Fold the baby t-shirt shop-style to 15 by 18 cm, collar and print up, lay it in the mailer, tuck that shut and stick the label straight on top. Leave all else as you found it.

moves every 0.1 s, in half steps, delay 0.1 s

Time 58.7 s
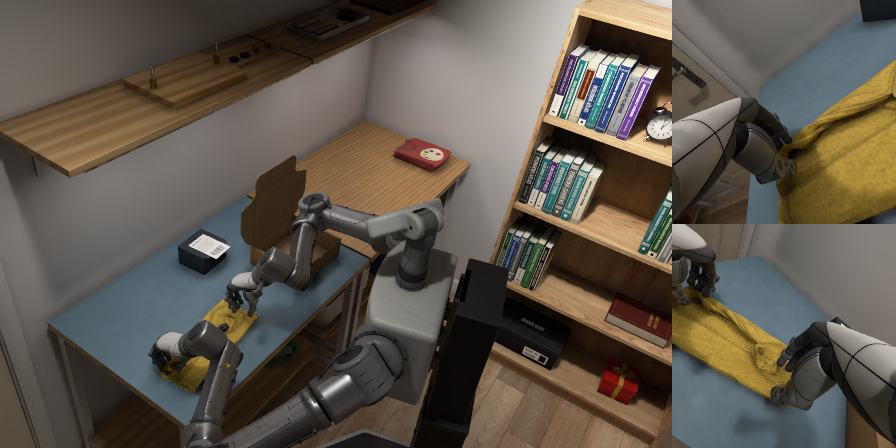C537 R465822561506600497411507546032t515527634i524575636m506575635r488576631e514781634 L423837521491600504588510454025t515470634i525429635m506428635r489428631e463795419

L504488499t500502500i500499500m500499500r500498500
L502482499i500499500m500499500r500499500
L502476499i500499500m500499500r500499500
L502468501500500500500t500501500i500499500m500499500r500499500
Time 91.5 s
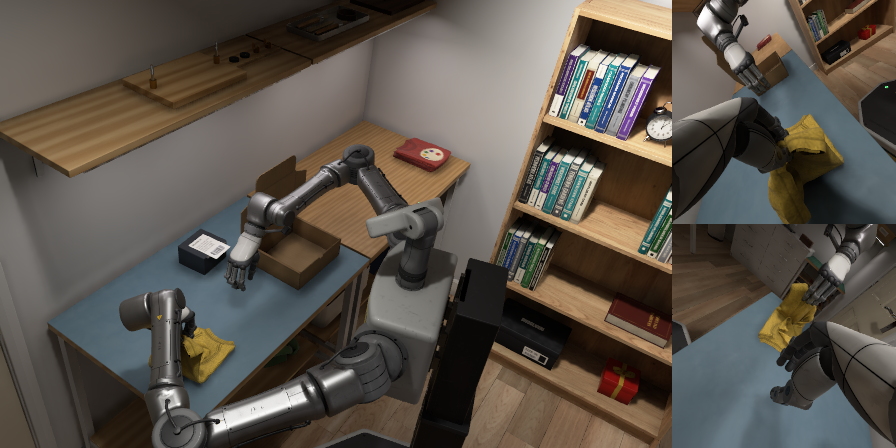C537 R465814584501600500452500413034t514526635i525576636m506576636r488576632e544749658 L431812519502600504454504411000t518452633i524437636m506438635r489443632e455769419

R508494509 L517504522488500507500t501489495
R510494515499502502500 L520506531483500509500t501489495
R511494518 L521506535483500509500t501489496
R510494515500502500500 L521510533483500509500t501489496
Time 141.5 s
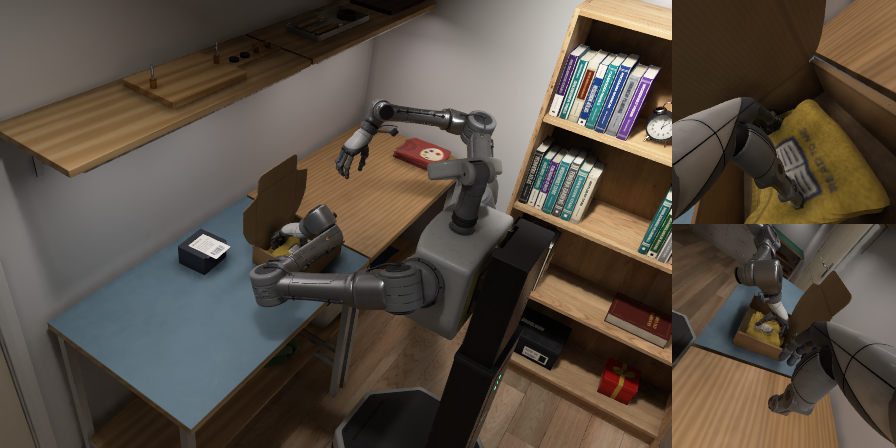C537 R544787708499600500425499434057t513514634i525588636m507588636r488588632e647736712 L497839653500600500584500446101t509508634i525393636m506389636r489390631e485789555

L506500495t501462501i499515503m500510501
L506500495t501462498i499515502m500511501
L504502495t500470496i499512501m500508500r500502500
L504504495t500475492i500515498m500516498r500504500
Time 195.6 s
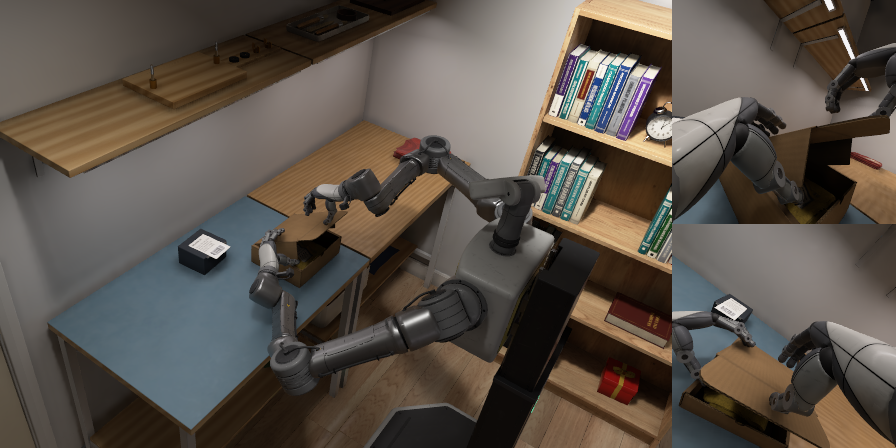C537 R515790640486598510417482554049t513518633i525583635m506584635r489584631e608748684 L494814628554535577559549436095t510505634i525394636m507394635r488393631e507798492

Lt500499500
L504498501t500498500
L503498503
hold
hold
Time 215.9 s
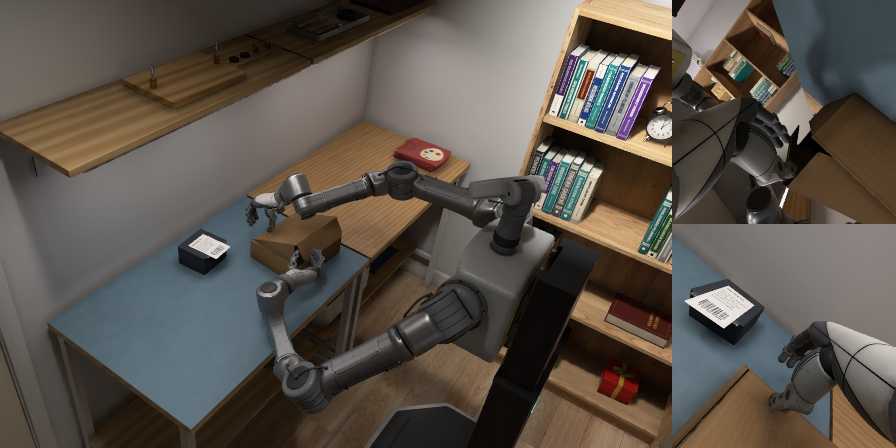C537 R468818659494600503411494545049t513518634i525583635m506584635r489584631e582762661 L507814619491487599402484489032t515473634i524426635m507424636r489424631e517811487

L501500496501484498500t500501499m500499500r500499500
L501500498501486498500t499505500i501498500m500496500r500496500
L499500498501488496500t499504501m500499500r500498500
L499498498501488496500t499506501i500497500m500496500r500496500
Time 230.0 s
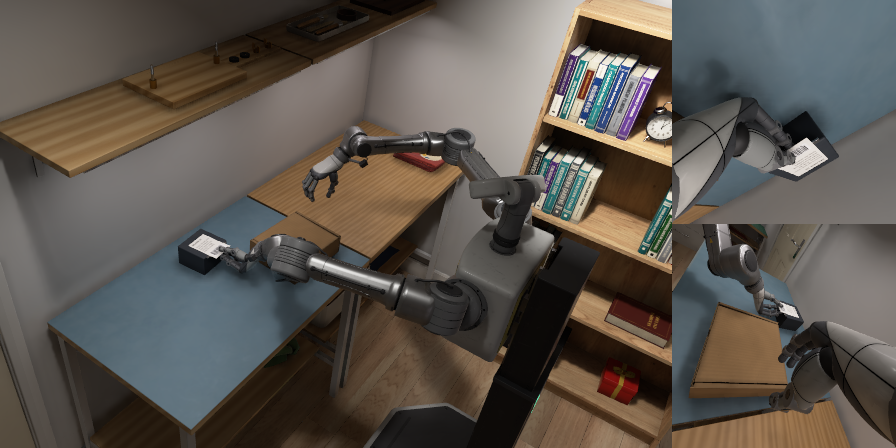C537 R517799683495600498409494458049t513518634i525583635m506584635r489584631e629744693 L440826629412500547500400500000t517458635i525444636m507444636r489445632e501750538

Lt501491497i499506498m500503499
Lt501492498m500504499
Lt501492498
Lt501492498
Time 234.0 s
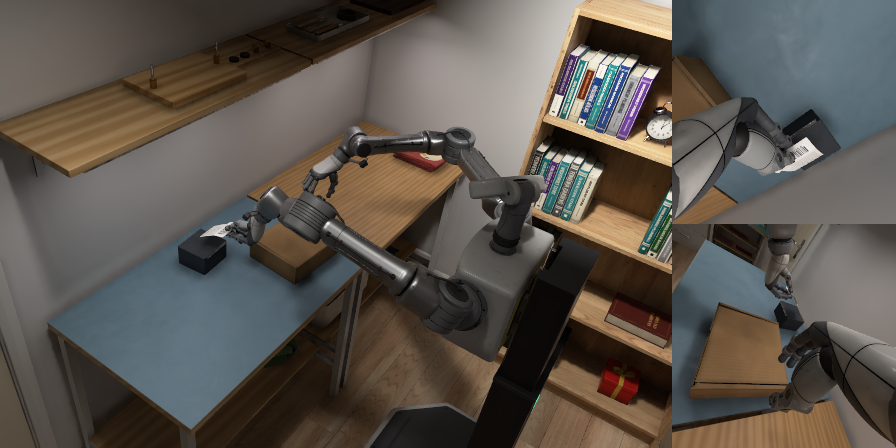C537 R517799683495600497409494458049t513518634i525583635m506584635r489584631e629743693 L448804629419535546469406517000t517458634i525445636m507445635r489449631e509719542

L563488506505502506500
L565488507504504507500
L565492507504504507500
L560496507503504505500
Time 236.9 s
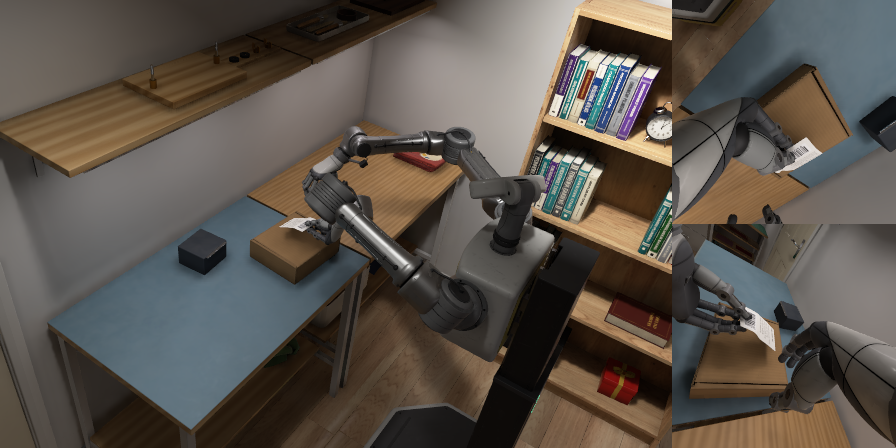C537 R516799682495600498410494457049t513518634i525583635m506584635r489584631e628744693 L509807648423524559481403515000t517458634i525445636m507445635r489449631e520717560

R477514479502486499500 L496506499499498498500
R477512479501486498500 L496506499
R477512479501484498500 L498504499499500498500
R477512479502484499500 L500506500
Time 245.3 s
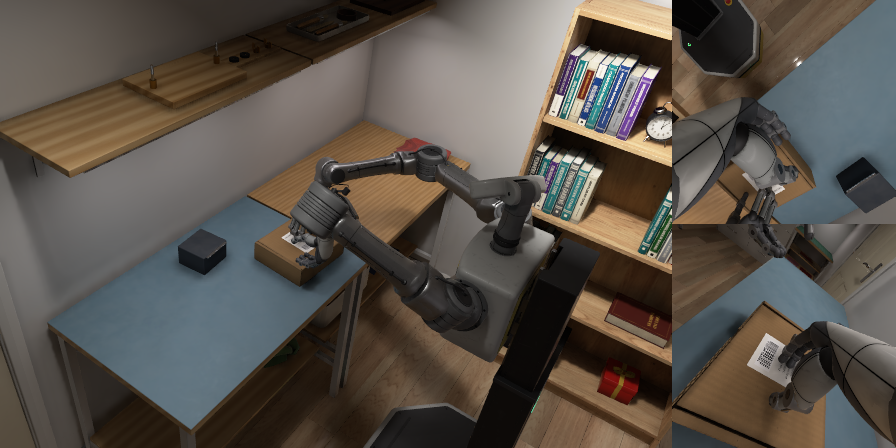C537 R509822658503600504437505423048t513518634i524582635m507582634r489584631e607757683 L500796602430550551459413529047t513481634i525418635m506418635r489417631e513696518

Ri501501501m500502501
Ri501502501
hold
Rm500503502
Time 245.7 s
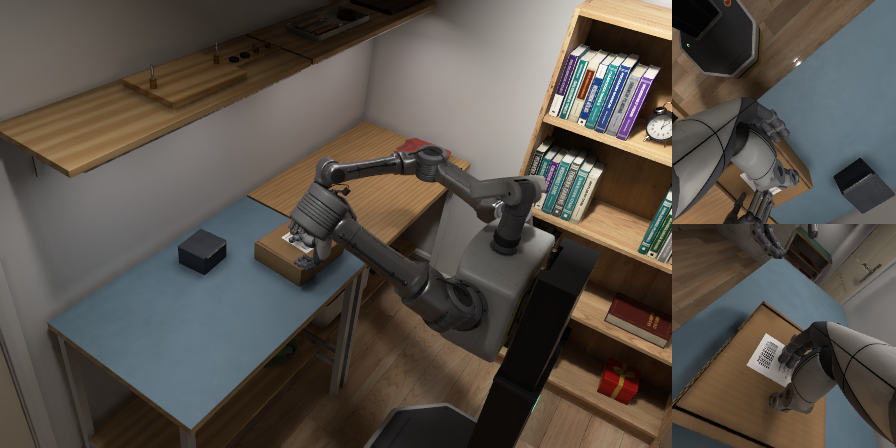C537 R509822658503600504437505423048t513518634i525582635m507582635r489584631e607757683 L500796602430550550459413529053t513484634i525414635m506414635r489414631e513696518

Ri501502501
Ri501503501 L500500500
hold
Rm499504501 L500500500
hold
Ri501504500
R502508499m500504501 L499498498t500501500
R502502499 L487496488t499504500i500497500m500497500r500497500
R505492497 L475492478t500501500i500499500m500499500r500499500
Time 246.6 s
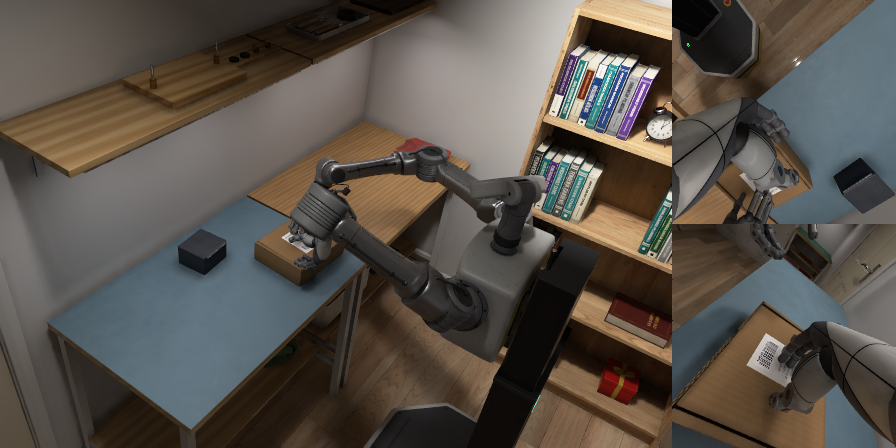C537 R509822658503600504437505423048t513518634i525583635m506583635r489584631e607757684 L500796602430550550460413529053t513484634i525414635m506414635r489414631e513697518

R511488491 L468490474t499503500i500497500m500497500r500497500
R519486485i499499500 L470490474t500501500i500499500m500499500r500499500
R529490479501500498500i499498500m500498500 L472490475t499504500i500495500m500495500r500496500
R535498475 L472490475t500501500i499499500m500499500r500499500
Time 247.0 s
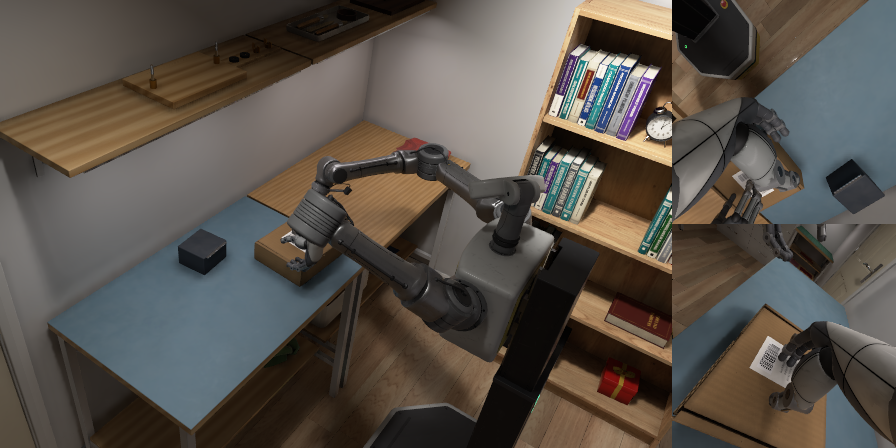C537 R511820657504600504437506423052t513518634i526586636m506586636r489584631e609755685 L494794597430550551459413529059t512487634i525412635m506412635r489411631e512696511

R529506479i500498500m500497499 L471492477t499504499i499496500m500496500r500496500
R519512485 L471494479t500502499i500499500m500499500r500498500
R509514492501500498500 L470494481t499505500i500495500m500495500r500495500e492512479
R503514497 L472494481t500501500i500499500m500499500r500499500e488520476
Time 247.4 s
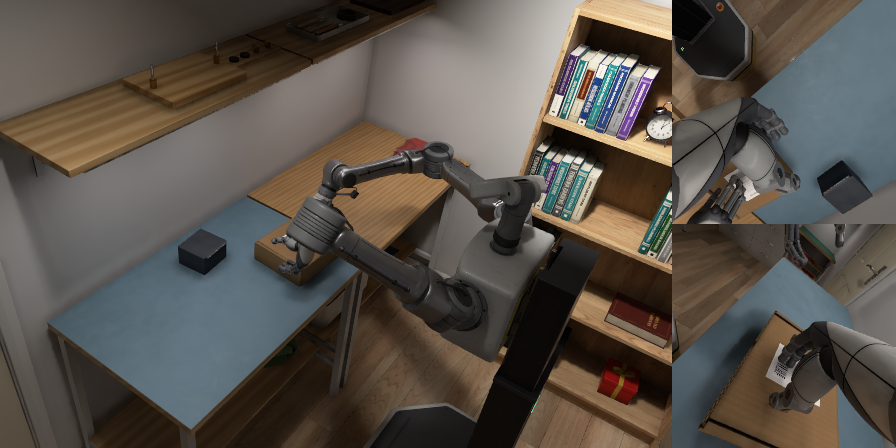C537 R516821653504600505437506423049t513518634i525583636m506583635r489584631e613755687 L487793592430550551459413529066t512490634i525408635m507408635r489407631e512697505

R502514499 L472496483t499504500i500496500m500496500r500496500e490520478
R504516501i500501500m500502501 L473498486t499506500i500494500m500494500r500494500
R504518501i500502500 L484498491t499509500i500491500m500491500r500491500
Lt499508500i500492500m500492500r500492500
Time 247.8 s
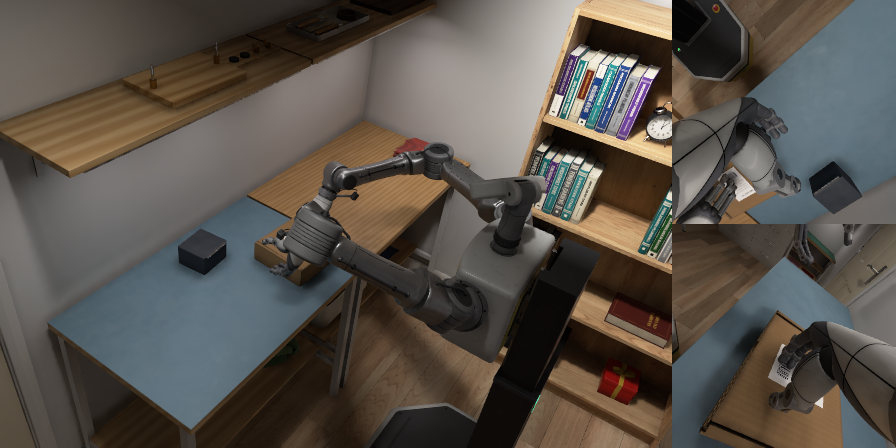C537 R516822652504600504437506423047t513518634i525581635m506581634r489584631e613756687 L481792588430550551459413529078t511496634i525402635m507402635r489401632e510700499

R504516501i500503501m501504502
hold
Ri500504501m501505502
hold
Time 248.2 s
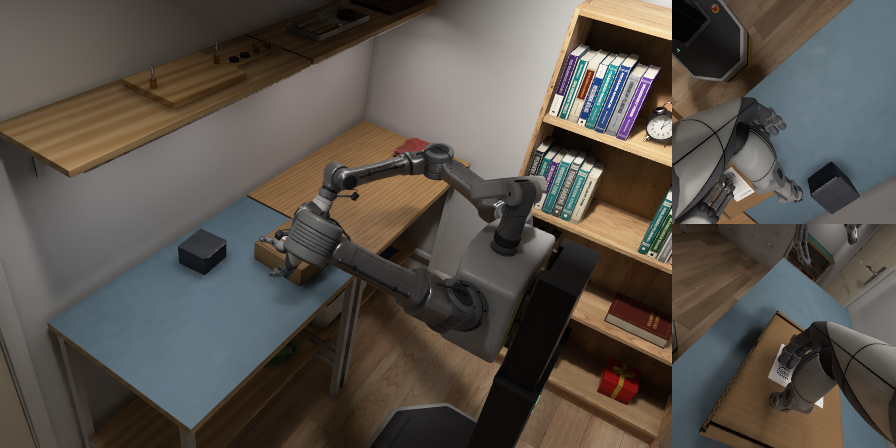C537 R516822653503600504437505423047t513518634i525581635m506581634r489584631e613756687 L480792588430550550460413529091t510503634i525396635m507396635r488395632e510700499

R504510501i500505501m501505502
R504500501m501506502e495494496
R501494496502498499500e490490497
R495492488500498500500
R489492480497500503500i500498500
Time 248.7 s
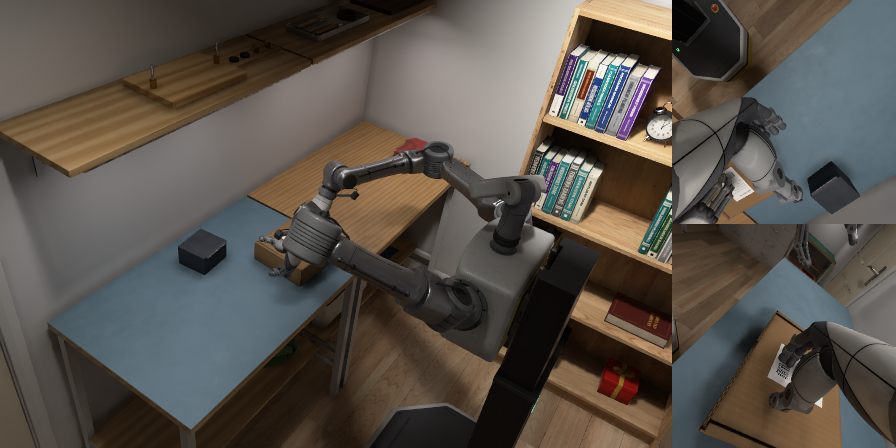C537 R516822652504600504437505422051t513518634i525586636m507585636r489584631e613755687 L480793588430550550459413529091t510503634i525396635m507396635r488395632e510700498

R483494474494500505500m500503501
R484504476494500505500m499498499
R489512482494500505500m499496499
R493516488
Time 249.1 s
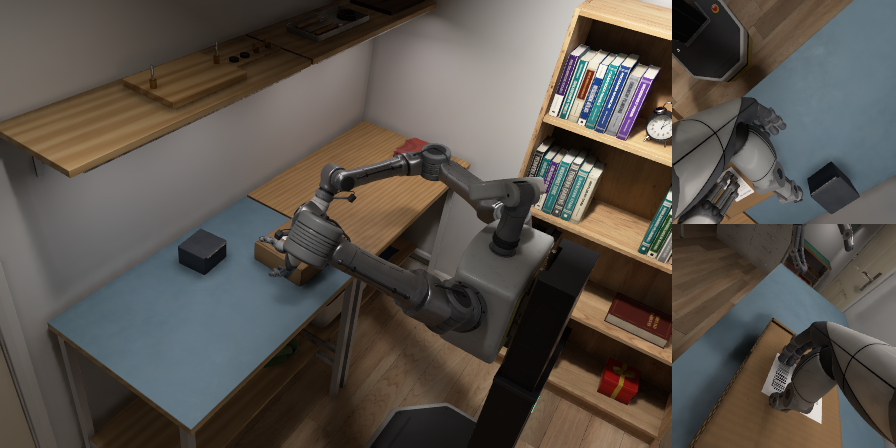C537 R512822648501600501437501422051t513518634i525584636m507586636r489584631e611756686 L480792588430550550459413529091t510503634i525396635m507396635r488395632e511700498

R499516496
R502520499i500501500
R502524501
R502526501t500502500m500502501
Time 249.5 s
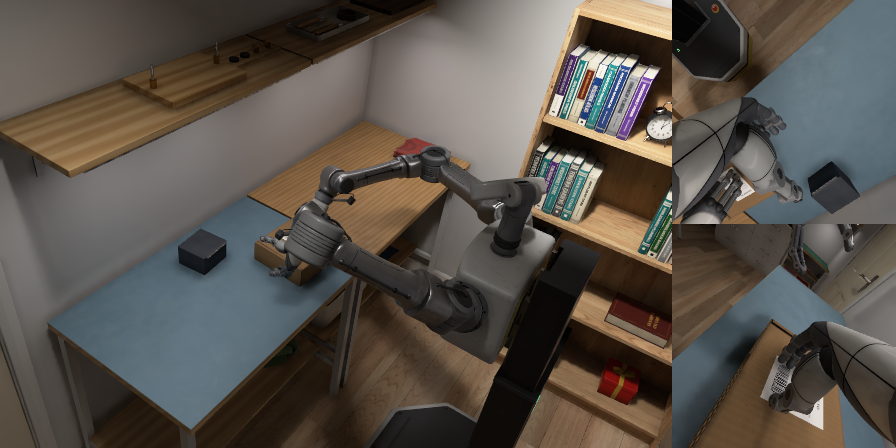C537 R512823647499600500437499422049t513517634i525582636m506581635r489584631e610758685 L481792588429550551460413529091t510503634i525396635m507396635r488395632e510700498

Ri500502500m500503501
Rt501504500
Ri500503500m500504501
R504526501
R504520501t501505499i500503500
R504512501m500504502
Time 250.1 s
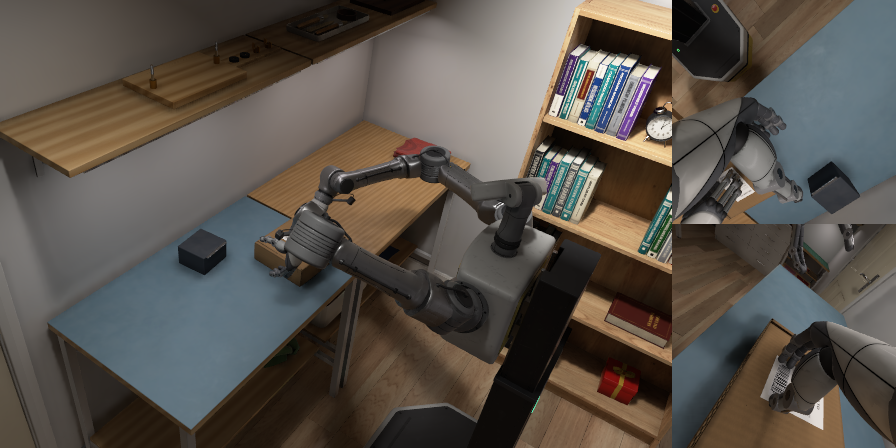C537 R512823647500600500437500422049t513517634i525582635m506582634r489584631e609758685 L481792588429550550460413529091t510503634i525396635m507396635r488395632e510700499

R499504504m500504502
R491498510i500503501m500505502 L500498500
R480496517500500500500i500501500
R472498523498500501500t500499501i500499500
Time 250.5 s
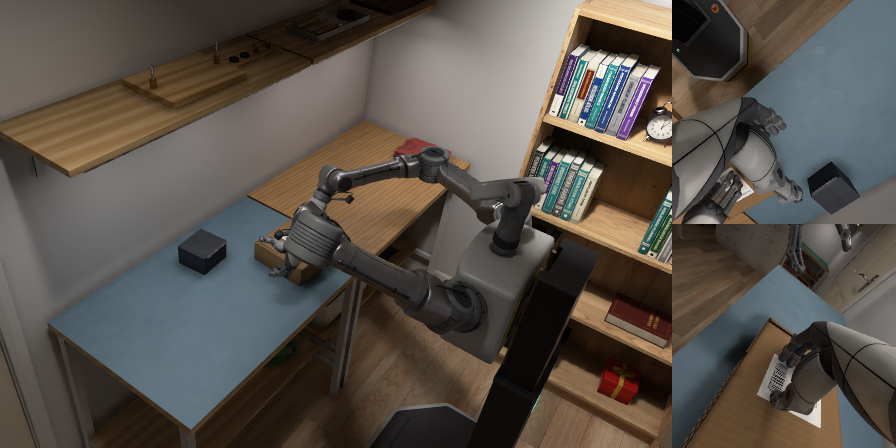C537 R509822649500600499437499422048t514521633i525586635m507585636r489584631e608759684 L480792588430550550459413529091t510503634i525396635m507396635r488395632e510700498

R472504523t500498501i500498500
R480512517t500498501m500500501
R489518509t500498500i500499500
R496526507t500497500m500499500
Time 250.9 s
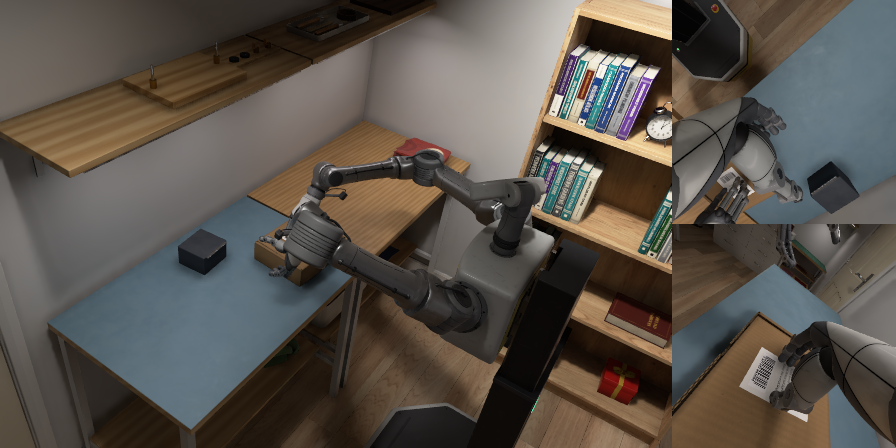C537 R505822652499600498437498422048t514520634i525584635m507586636r489584631e604761682 L481792588429550551460413529091t510503634i525396635m507396635r488395632e510700498

R498530506
R500534506m499499501
R502536507m499500501
R502536507t500504501i500497500m499499501
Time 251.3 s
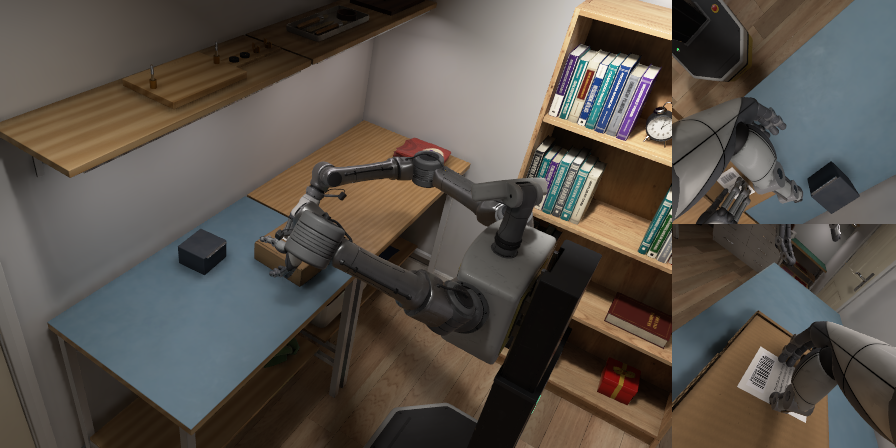C537 R504822652499600499437499422049t513519633i525583635m507585635r489584631e604761681 L481792588429550551460413529091t510503634i525396635m507396635r488395632e510700499

Rt500506500i500496500m499498500
Rt500506500
Rt500506500
R502530507t500506500
R503520505t500505500
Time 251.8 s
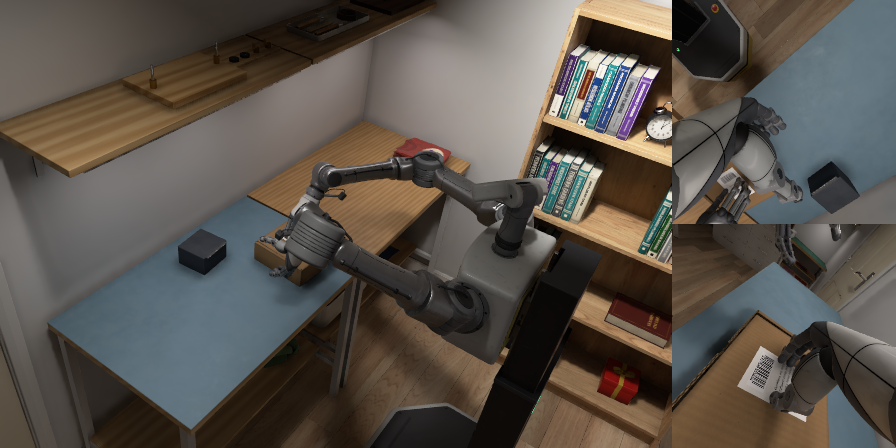C537 R504823652499600499437499422047t514520633i525582635m507585635r489584631e603761681 L481792588429550551460413529091t510503634i525396635m507396635r488395632e510700499

R497512510t500504500
R489508516498500501500t500503500i499499499
R479504521e482504484
R471506527t499498501i500502500e468502476
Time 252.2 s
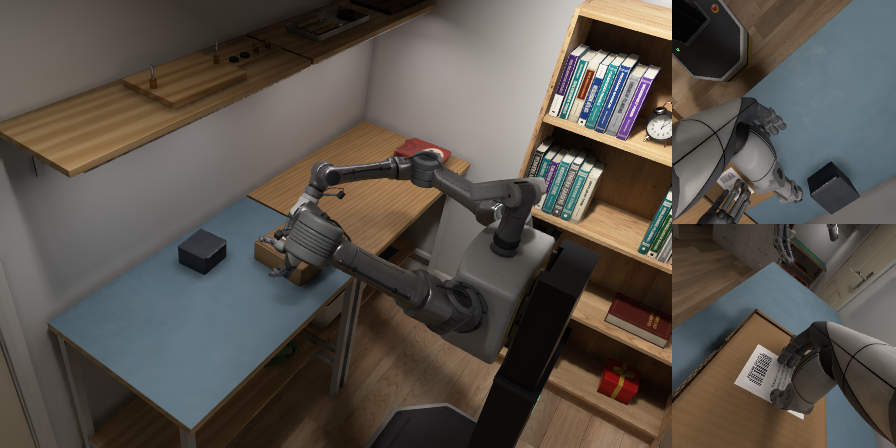C537 R503822653500600498437498422042t514523633i525580635m507583635r489584631e603761681 L480792588430550550459413529091t510503634i525396635m507396635r488395632e510700499

R472510525499500502500e468510474
R480518519t499496501
R488524513499500502500
R495532509t499495501
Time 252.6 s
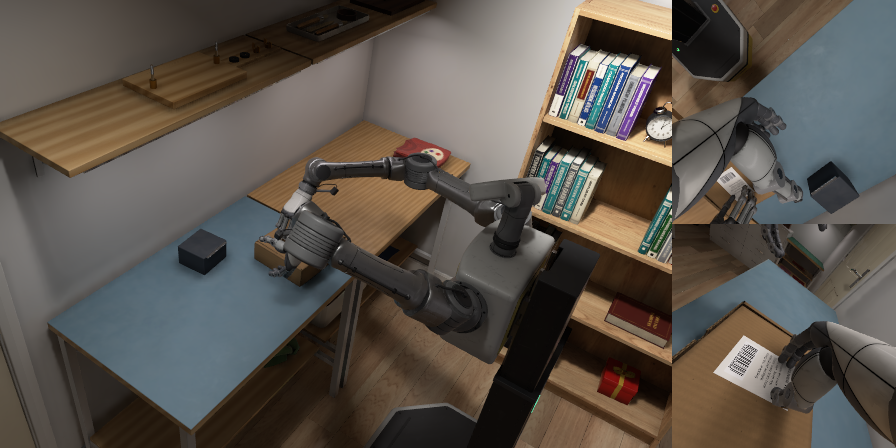C537 R497822658499600498437498423041t514525633i525582635m506582635r489584631e597761676 L480792588429550551460413529091t510503634i525396635m507396635r488395632e510700499

R500536506i500501500
R502542507
R502544507
hold
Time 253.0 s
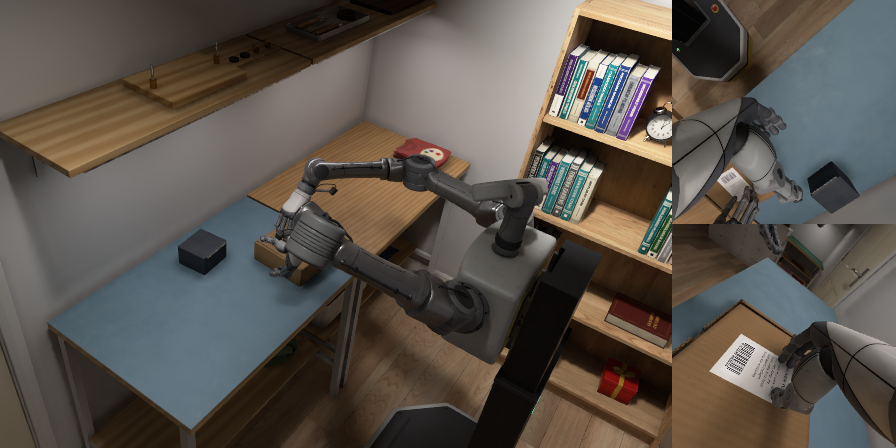C537 R496822658499600499436498423041t514524632i525582635m507582634r489584631e596762675 L481791588429550551460413529091t510503634i525396635m507396635r488395632e510700499

hold
R500528506t499495502
R500512506
R500496506
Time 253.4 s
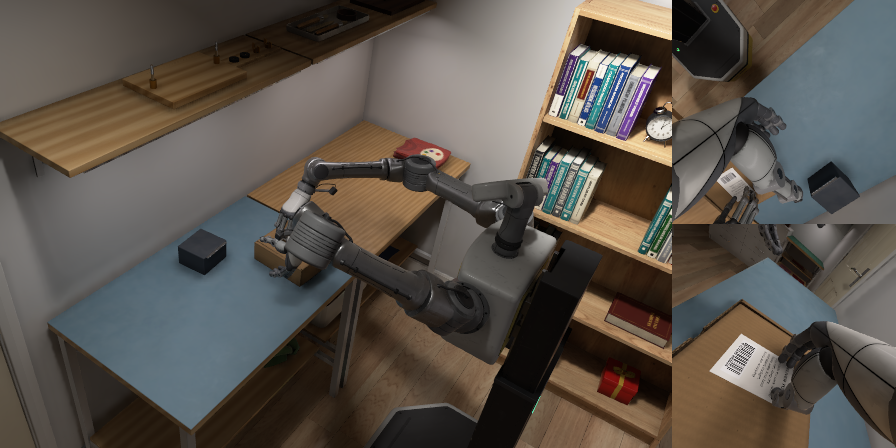C537 R496822658500600498437499423042t514524633i525582635m507582634r489584631e596762675 L480792588430550550459413529091t510503634i525396635m507396635r488395632e510701499

R503482503
R506470500
R509460498t499497500i500501500m500501500
R514462502499504502500t499496500i500503500m500503500r500502500e508478509
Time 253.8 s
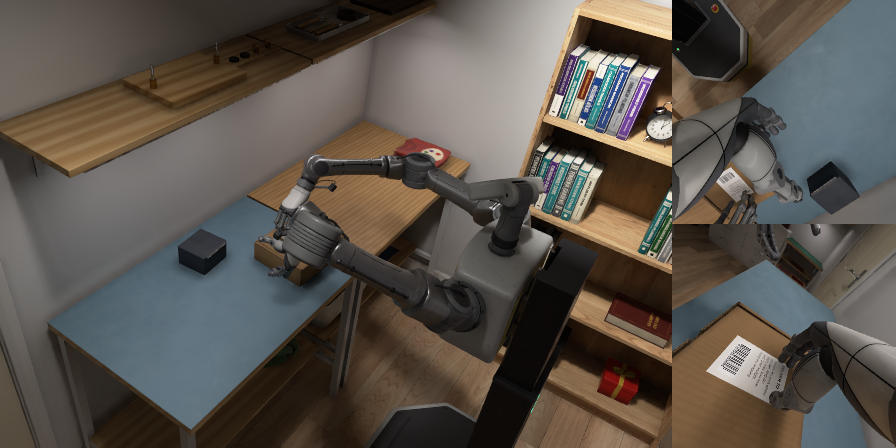C537 R496818659499600498437498423047t513519634i525583635m506583635r489584631e597759677 L480792589430550550459413529091t510503634i525396635m507396635r488395632e510700498

R522468511500508500500t500498500i500501500m500502500r500501500
R536472521500510500500t499496500i500504500m500504500r500504500
R551472532500508500500t500499500i500502500m500501500r500501500
R565470540500508500500t499495500i500505501m500504501r500504500
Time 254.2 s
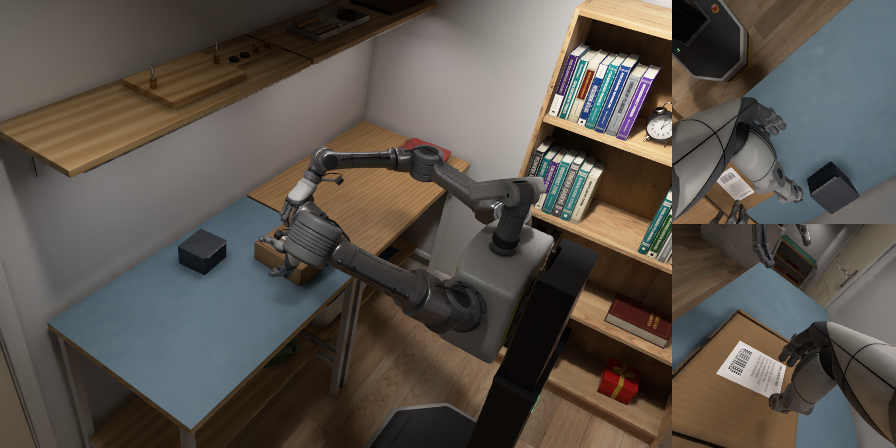C537 R501812662499600498433498426054t513516634i525586635m506586635r489587631e603755681 L480792588430550550459413529091t510503634i525396635m507396635r488395632e510700498

R574470545500510500500t500499500i500501501m500501501r500501500
R582474547501510498500t499496500i500504500m500504500r500504500e575478537
R583474550501508498500t500499500i500501500m500501500r500501500e578478532
R583474552501508498500t499495500i500504500m500504500r500505500e576478527
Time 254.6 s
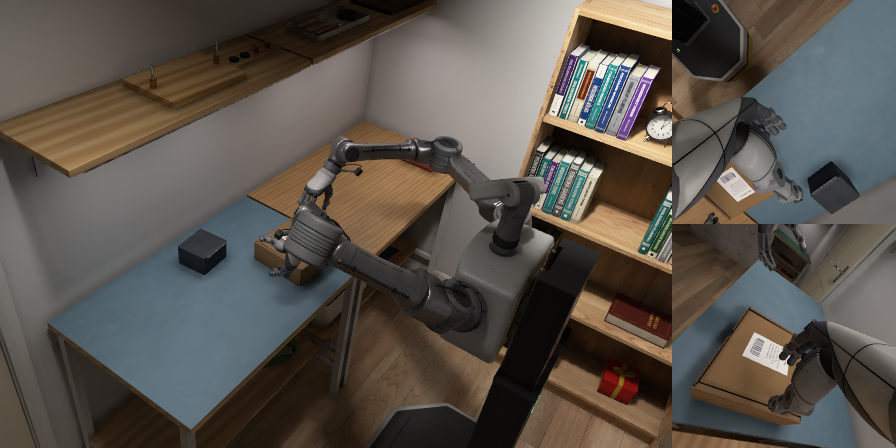C537 R519805674499600499427498431061t512512634i525590636m506590635r489590631e624750692 L480792589430550550459413529091t510503634i525396635m507396635r488395632e510700498

R579478549501508498500t500499500i500501500m500501500r500501500e571480521
R576482546499510498500t499496500i500504500m500504500r500504500
R569480541499510498500t500498500i500502500m500502500r500502500
R560482537t499495500i500505500m500505500r500505500
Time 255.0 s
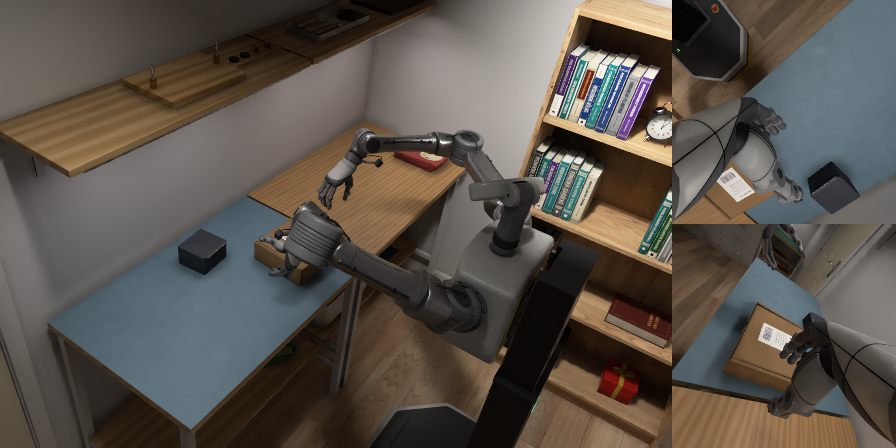C537 R533802683499600499423499436067t512510634i525593636m507592636r489593631e637746695 L480792589430550550459413529091t510503634i525396635m507396635r488395632e511700498

R553482532500506500500t500498500i500502500m500502500r500502500
R552484530500506500500t499495500i500504500m500505500r500505500
R552486530501506498500t500497500m500503500r500502500
R548486527501504498500t499494500i500505500m500506500r500505500
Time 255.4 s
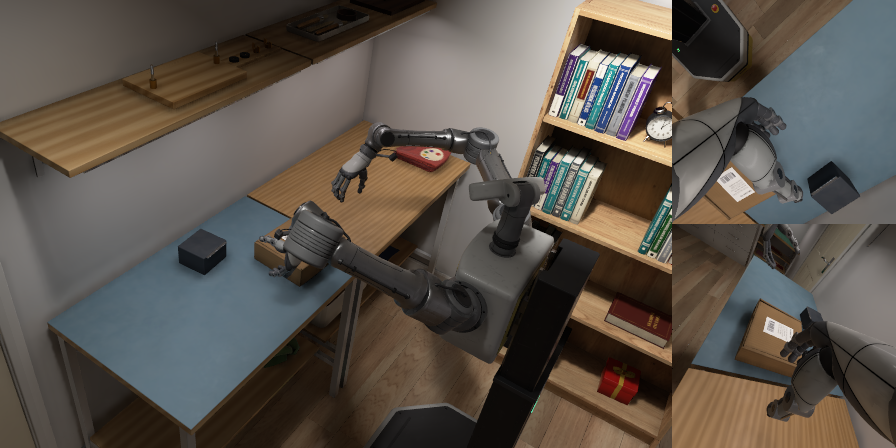C537 R545799690499600499420499440075t511505634i525597636m507597636r489598631e649744697 L480792589430550550459413529091t510503634i525396635m507396635r488395632e511700498

R546486526500506500500t500497500i500503500m500503500r500503500e535486500
R546486526500506500500t499496500i500504500m500504500r500505500
R545488526500506500500t500497500i500503500m500503500
R543490523t500497500i500504500m500504500r500504500
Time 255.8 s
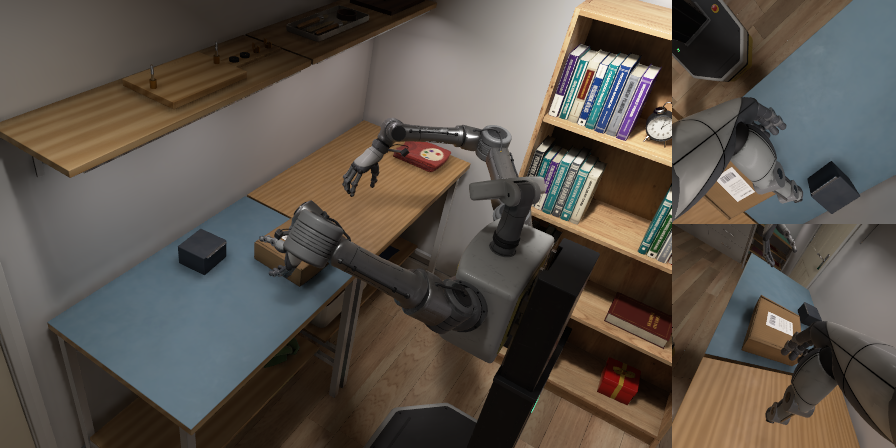C537 R555796697499600499418499443085t510500634i525602636m507602636r489602631e659741697 L480792589430550550459413529091t510503634i525396635m507396635r488395632e510700499

R539490522501504498500r500502500
R525494514501504498500
hold
hold
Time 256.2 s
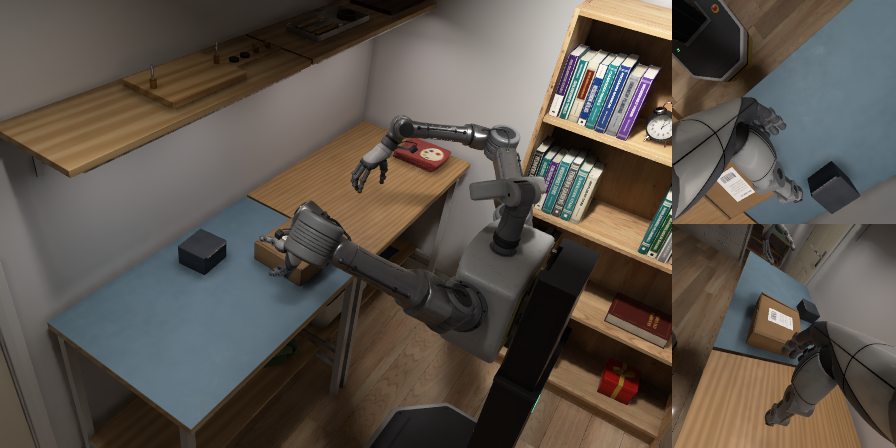C537 R561795701499600499416499445091t510498634i525605636m507605636r489605631e666739697 L480792589430550550460413529091t510503634i525396635m507396635r488395632e510700499

hold
hold
hold
hold
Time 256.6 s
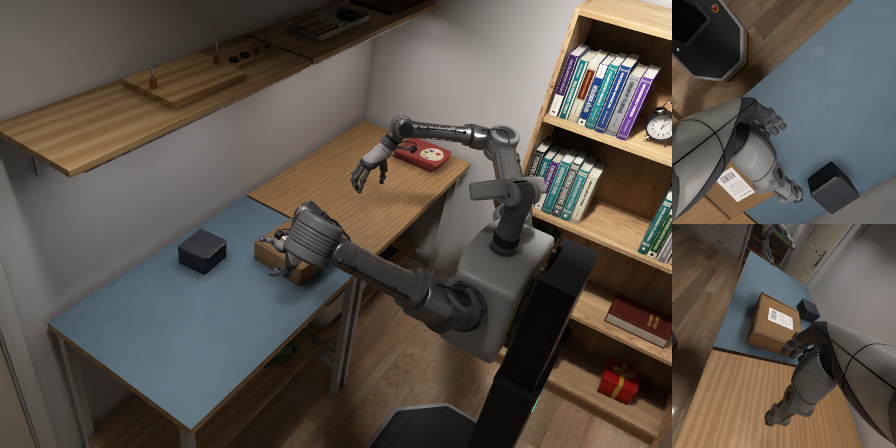C537 R561795701500600499416499445091t510498634i525605636m507605636r489605631e666739697 L480792589430550550459413529091t510503634i525396635m507396635r488395632e510700499

hold
hold
hold
hold
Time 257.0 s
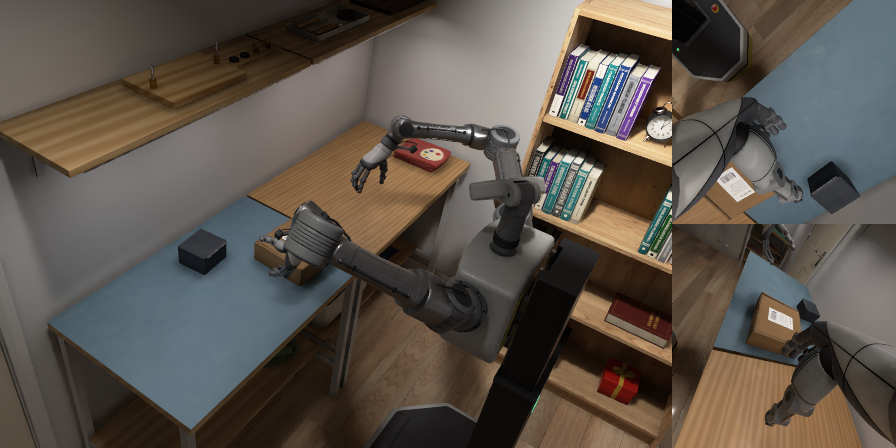C537 R561795701500600499416499445091t510498634i525605636m507605636r489605631e666739697 L480792589430550550460413529091t510503634i525396635m507396635r488395632e510700499

done
